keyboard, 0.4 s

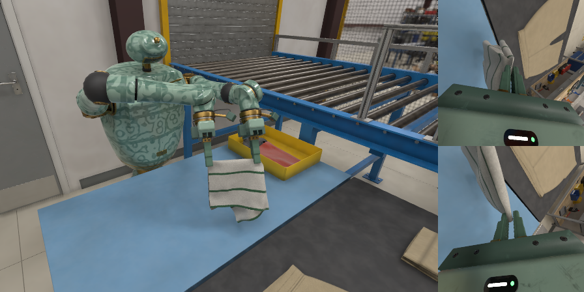R -20 395 648, 13 84 -52, 9 -54 -84, 12. L 127 391 666, 14 85 -52, 10 -53 -84, 4. Base. Camera 655, 1 46 89, 100 -3 0

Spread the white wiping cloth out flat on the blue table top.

R> x5 L> x4 B 15 55 12.5
